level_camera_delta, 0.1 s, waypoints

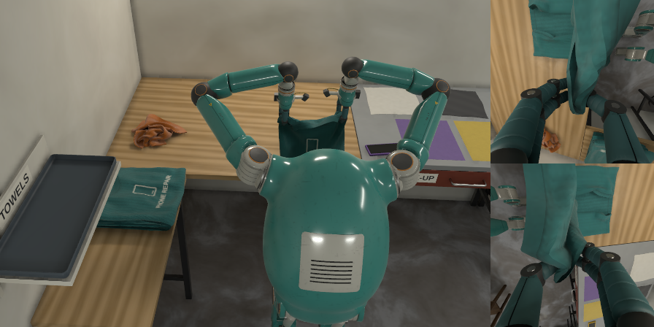R 364 1002 1505, 0 98 19, 4 -19 98, 0, tips 0 -9 146, 12 5 147, -12 5 147. L 150 1026 1524, 1 98 22, -4 22 -98, 2, tips 0 11 146, 12 -8 147, -12 -8 147. Base. Camera 2074, 0 63 78, 100 0 0

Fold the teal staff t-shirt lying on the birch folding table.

R500500499t500528483i500480489m500478488 L500500500500500500498t500474485i500521490m500522489 B499500500
